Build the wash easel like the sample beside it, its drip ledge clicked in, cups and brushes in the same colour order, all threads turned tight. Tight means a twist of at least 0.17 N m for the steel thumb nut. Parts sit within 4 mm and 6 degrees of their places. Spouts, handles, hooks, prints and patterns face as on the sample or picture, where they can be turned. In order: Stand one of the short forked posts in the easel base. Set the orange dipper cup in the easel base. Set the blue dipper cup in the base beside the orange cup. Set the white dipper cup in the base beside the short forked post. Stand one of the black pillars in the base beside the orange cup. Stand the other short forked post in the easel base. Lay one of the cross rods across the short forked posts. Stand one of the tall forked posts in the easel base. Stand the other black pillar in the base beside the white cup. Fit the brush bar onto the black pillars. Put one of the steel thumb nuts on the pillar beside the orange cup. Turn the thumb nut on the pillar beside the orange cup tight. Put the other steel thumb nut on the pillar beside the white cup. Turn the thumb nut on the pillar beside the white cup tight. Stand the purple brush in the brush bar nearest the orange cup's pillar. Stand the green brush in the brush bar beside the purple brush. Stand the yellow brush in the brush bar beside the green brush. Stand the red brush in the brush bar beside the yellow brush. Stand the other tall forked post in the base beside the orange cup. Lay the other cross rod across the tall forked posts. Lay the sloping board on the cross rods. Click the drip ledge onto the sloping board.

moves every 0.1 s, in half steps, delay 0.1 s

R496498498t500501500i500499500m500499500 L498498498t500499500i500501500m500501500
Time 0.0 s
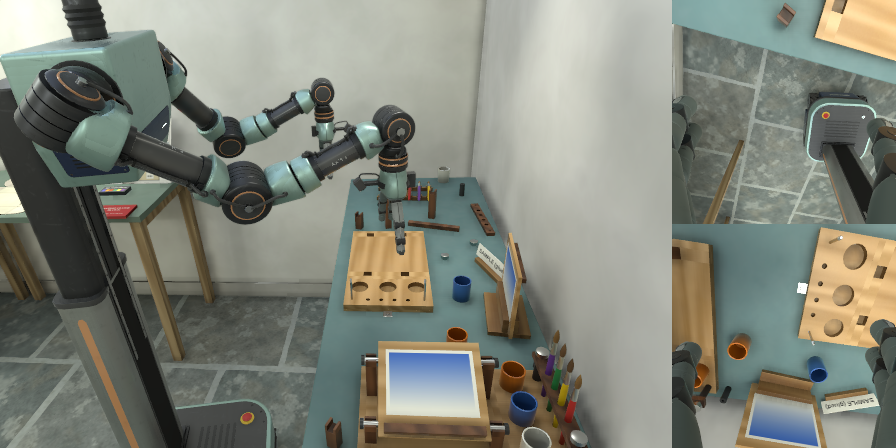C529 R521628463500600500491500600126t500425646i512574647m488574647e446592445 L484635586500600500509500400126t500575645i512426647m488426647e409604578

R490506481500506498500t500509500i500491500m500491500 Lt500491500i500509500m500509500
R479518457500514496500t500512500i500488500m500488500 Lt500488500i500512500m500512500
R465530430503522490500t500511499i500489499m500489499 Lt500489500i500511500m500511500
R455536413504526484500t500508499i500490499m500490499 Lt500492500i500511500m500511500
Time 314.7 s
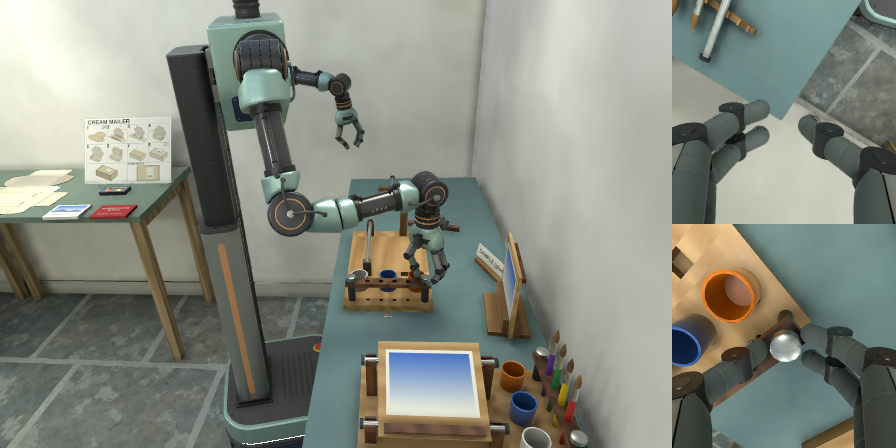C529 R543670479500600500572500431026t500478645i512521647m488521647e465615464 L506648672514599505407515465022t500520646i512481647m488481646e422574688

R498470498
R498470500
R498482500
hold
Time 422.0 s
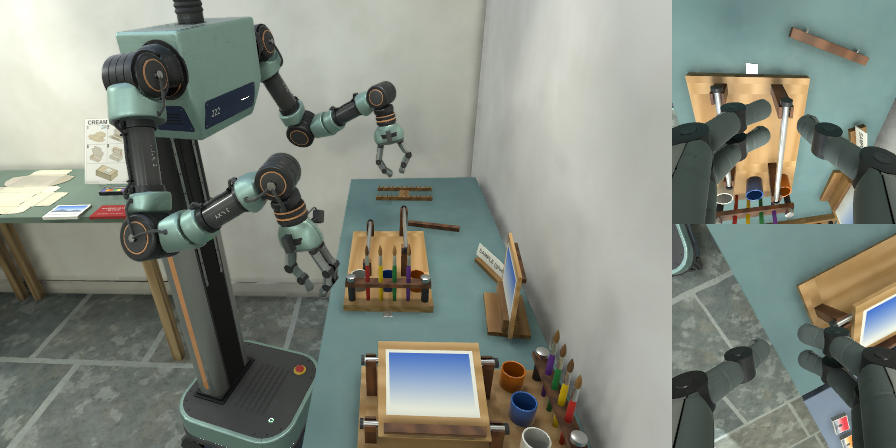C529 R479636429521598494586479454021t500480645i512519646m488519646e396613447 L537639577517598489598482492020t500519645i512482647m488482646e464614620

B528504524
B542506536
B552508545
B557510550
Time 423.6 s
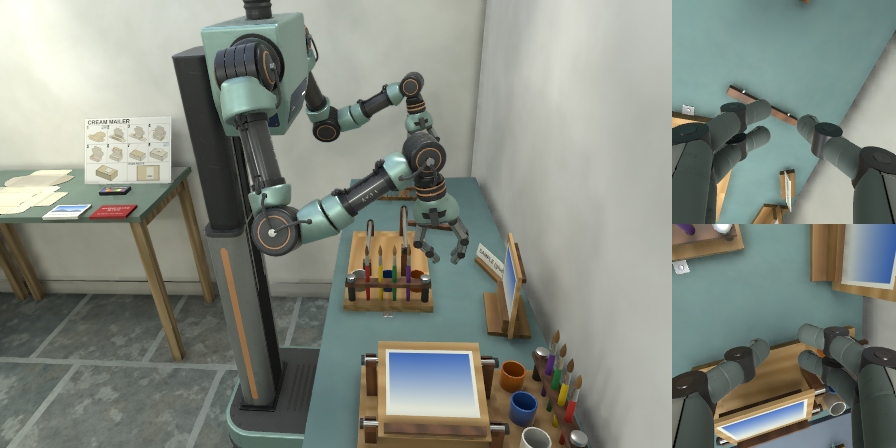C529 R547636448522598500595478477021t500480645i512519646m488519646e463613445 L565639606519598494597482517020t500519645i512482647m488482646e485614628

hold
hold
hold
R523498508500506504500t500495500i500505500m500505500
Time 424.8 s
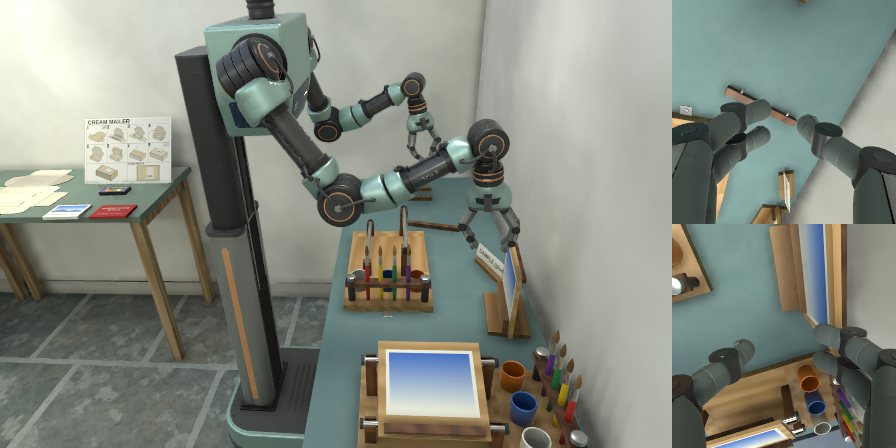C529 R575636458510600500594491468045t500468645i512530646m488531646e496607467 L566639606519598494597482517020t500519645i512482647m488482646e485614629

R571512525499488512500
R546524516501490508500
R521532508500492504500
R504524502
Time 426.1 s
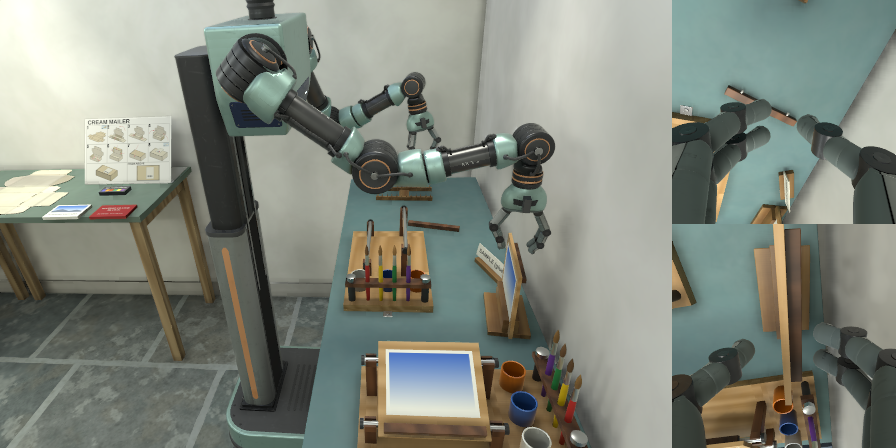C529 R591641463500600500597500477045t500468645i512530646m488531646e512593472 L566639606519598494597483517020t500519645i512482647m488482646e485614629

R498516498500500498500
R498534498500500496500
R496546498
R498544498
R498542498
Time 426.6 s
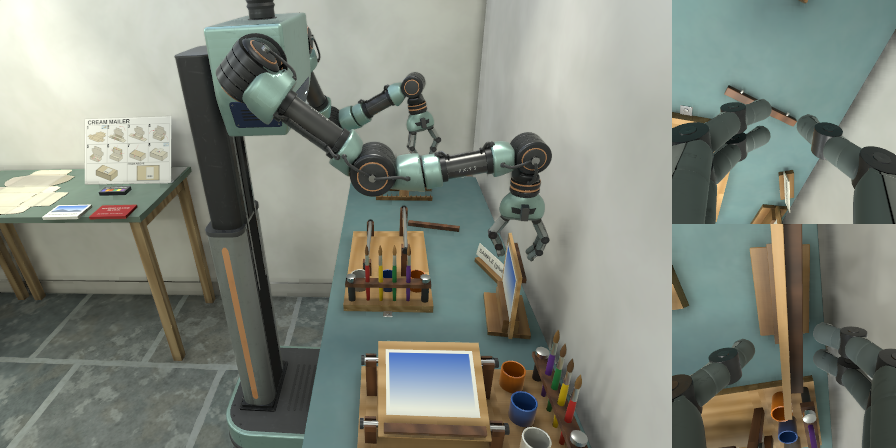C529 R591647463501600500597499477045t500468645i512530646m488531646e511595472 L566639606519598494597483517020t500519645i512482647m488482646e485614629

R498542500
R498540500
R498538500
R498522500
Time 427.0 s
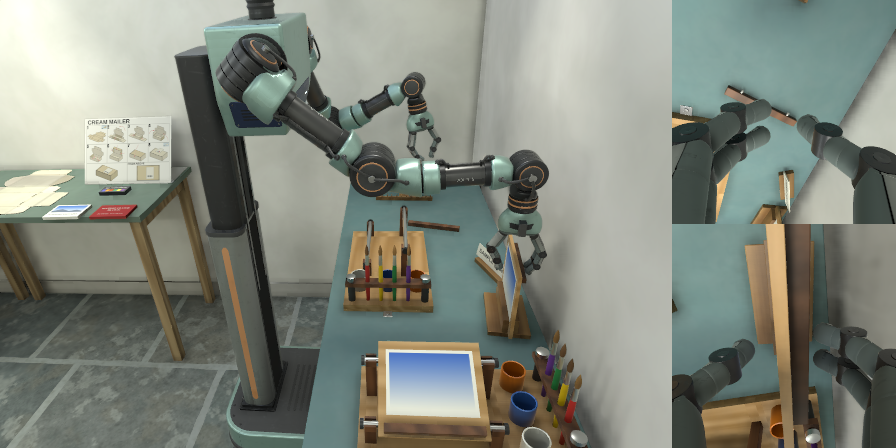C529 R591657463501600500597499477045t500468645i512530646m488531646e511595472 L566639606519598494597482517020t500519645i512482647m488482646e485614629

hold
R498498500500500498500
hold
hold
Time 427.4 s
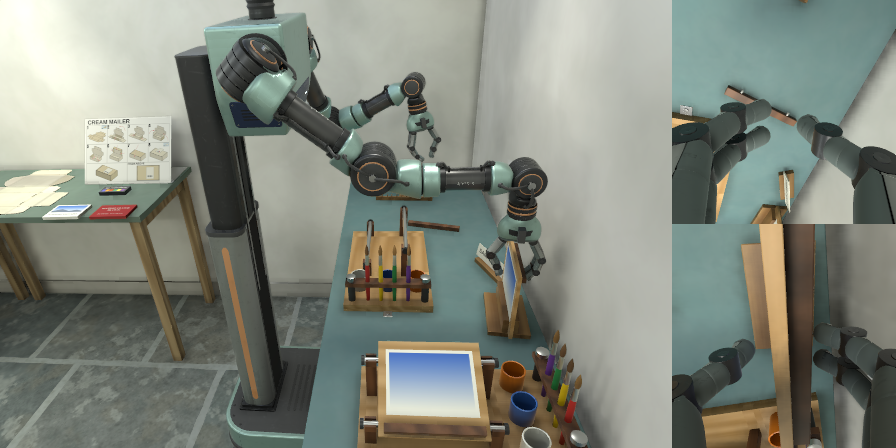C529 R591660463502600500597498477045t500468645i512530646m488531646e511595472 L566639606519598494597483517020t500519645i512482647m488482646e485614629

Rt500504500i500497500m500496500
Rt500505500i500496500m500495500
Rt500505500i500496500
Rt500505500i500496500m500495500
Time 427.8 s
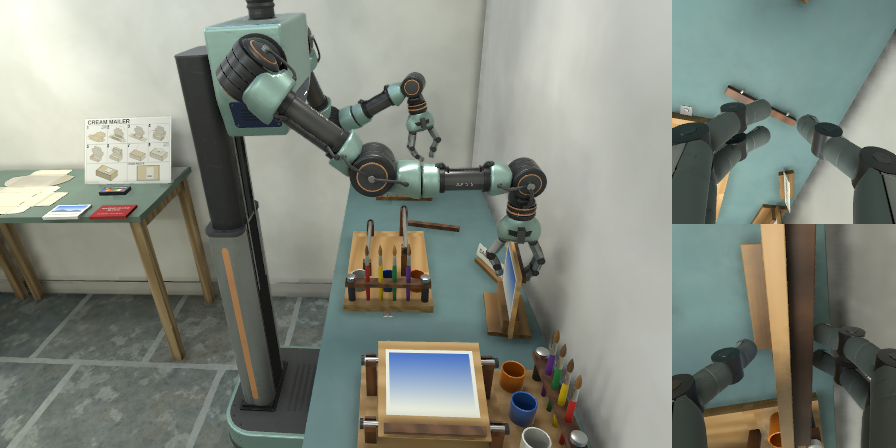C529 R591660463502600500597498477040t500471645i512528646m488528646e511595472 L566639606519598494597483517020t500519645i512482647m488482646e485614629

Rt500505500i500496500m500495500
Rt500505500i500496500
Rt500505500i500496500m500495500
Rt500505500i500496500m500496500
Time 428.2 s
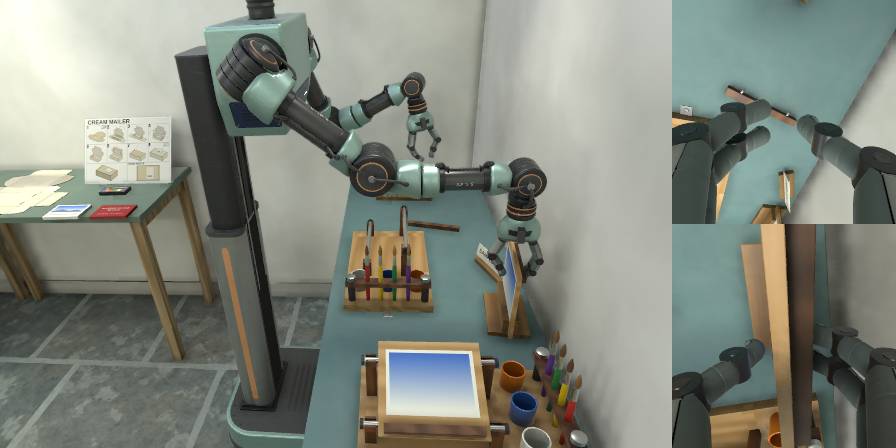C529 R591660463502600500597498477029t500477645i512524646m488523646e511595472 L566639606519598494597483517020t500519645i512482647m488482646e485614629

Rt500505500i500496500m500496500
Rt500505500i500496500m500496500
Rt500505500i500496500m500496500
Rt500505500i500496500m500496500
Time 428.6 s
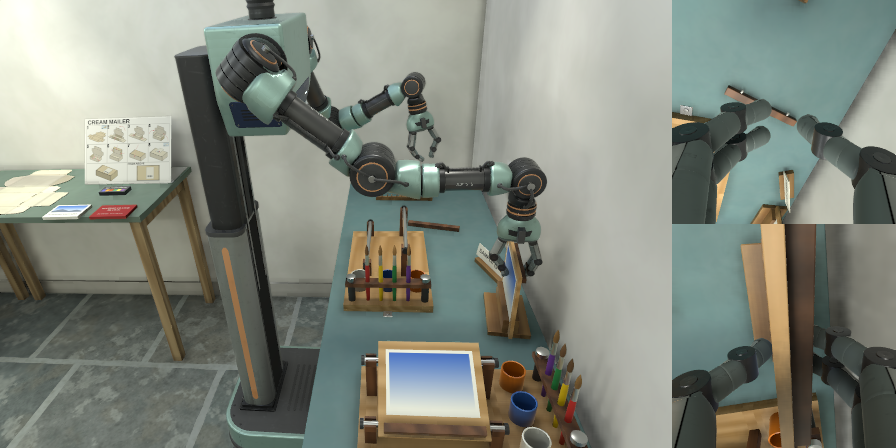C529 R591660463502600500597498477020t500482645i512520646m488519646e511595472 L566639606519598494597483517020t500519645i512482647m488482646e485614629

Rt500505500i500496500m500496500
Rt500505500i500496500m500495500
Rt500505500i500496500m500495500
Rt500505500i500496500m500495500
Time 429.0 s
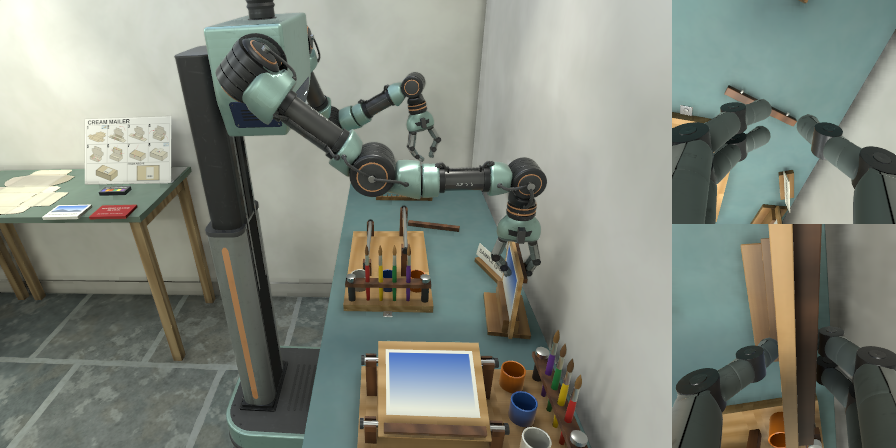C529 R591660463502600500597498477008t500489645i512515646m488513646e511595472 L566639606519598494597483517020t500519645i512482647m488482646e485614629

Rt500499500i500496501m500501500
Rt500506497i500497499m500495498
Rt500519490i500488494m500485493
Rt500529482i500480489m500477489
Rt500531479i500477488m500474487
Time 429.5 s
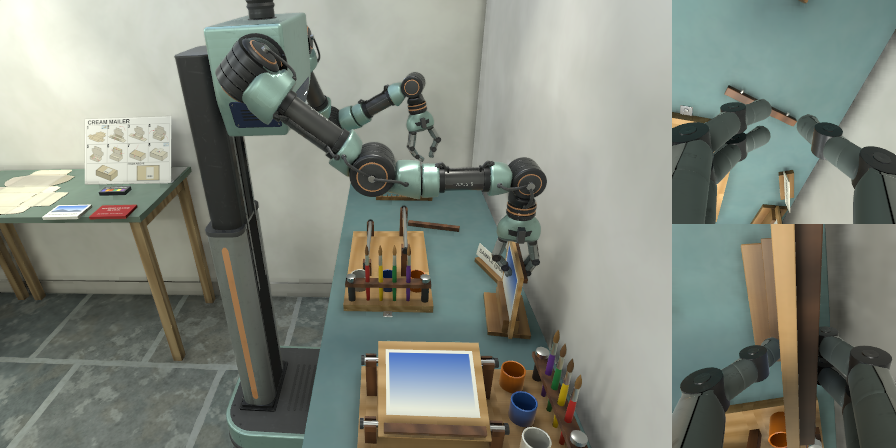C529 R591660463502600500597498477003t500492645i512512646m488511646e511595472 L566639606519598494597483517020t500519645i512482647m488482646e485614629

Rt500530480m500475487
hold
hold
R498472498 L501492486490480503500t500503500i500497499m500497500
R498448500 L505488471481456508500
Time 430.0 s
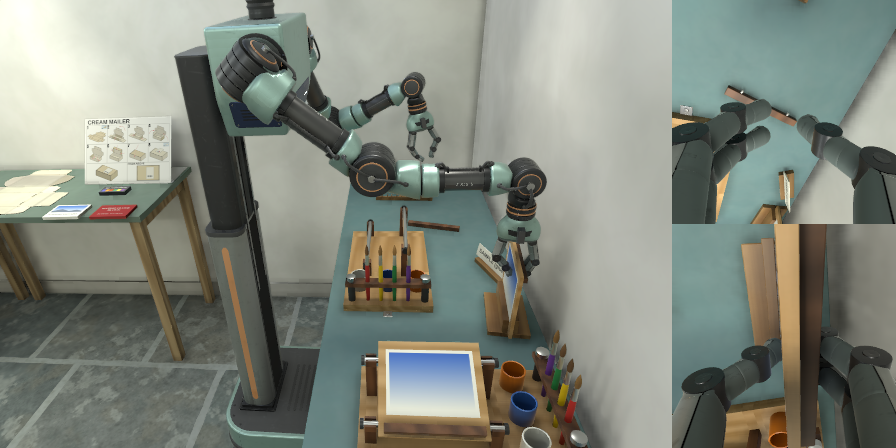C529 R591660463502600500597498477001t500493645i512511646m488511646e511595472 L566639606519598493597483518020t500519645i512482647m488482646e485614629

R498430502 L508482457473438513500i500497500
R493428509504498500500 L509480451471430517500
R488434523518496496500 L511478449468424521500
R482452542530494495500 L511480449468424523500
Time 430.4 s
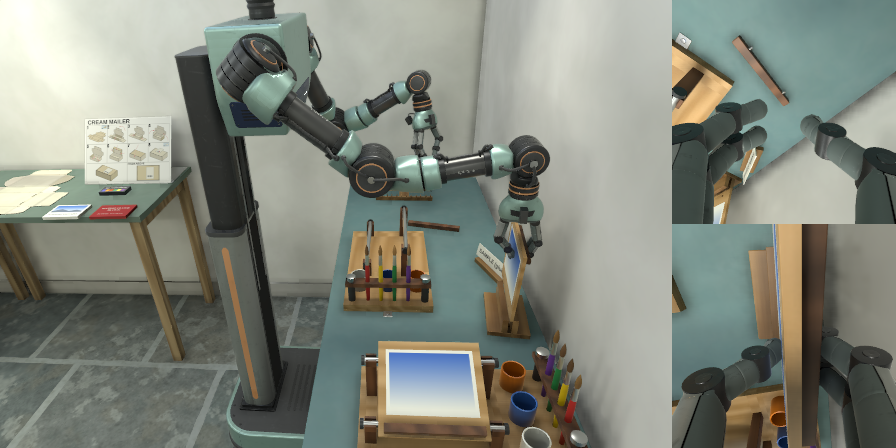C529 R591646464503600502598498478001t500493645i512511646m488511646e510595473 L568636597515597482581499559026t500522645i512479647m488479646e489614624

R476472561538494494500 L511480447468424527500
R473484573538494494500 L509480445469424529500
R469494575538496494500 L511478449471426531500
R471496577539496492500 L511478449471426535500
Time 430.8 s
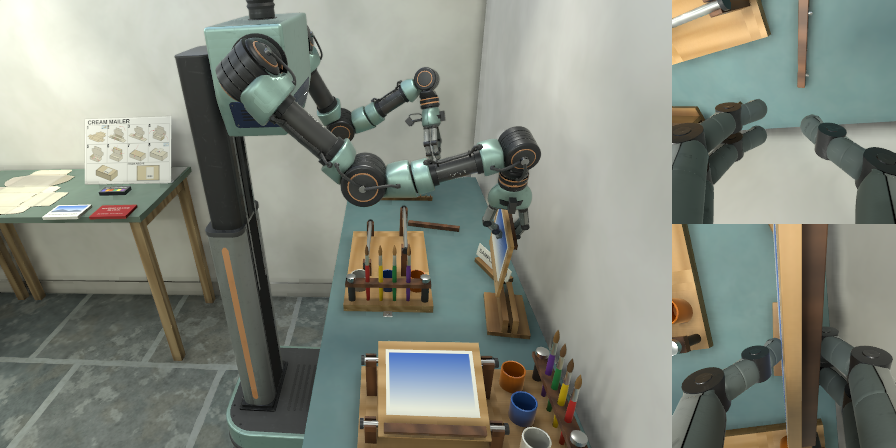C529 R587641475506597523598499481001t500493645i512511646m488511646e506600472 L571633588510595469543524587026t500522645i512479647m488479646e495614619

R471498575539496492500 L511480449472428541500
R473498573539496492500 L511480447472430543500
R473498575540496494500 L511480447474432545500
R473498577540498494500 L511480447474432549500
